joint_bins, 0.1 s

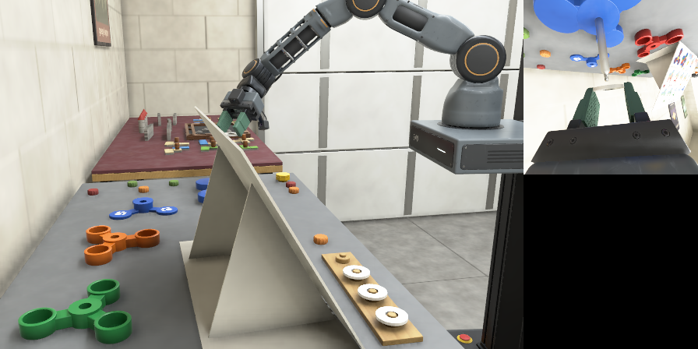R joints 14 55 75 64 51 66, 678 -22 171, 42 62 -67, -83 56 -1, 41. Torso joints 594. Base. Camera 645 1201 360, -4 -97 -25, -100 4 -1

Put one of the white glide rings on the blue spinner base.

124 133 120 127 127 133 95 128 128 128 128
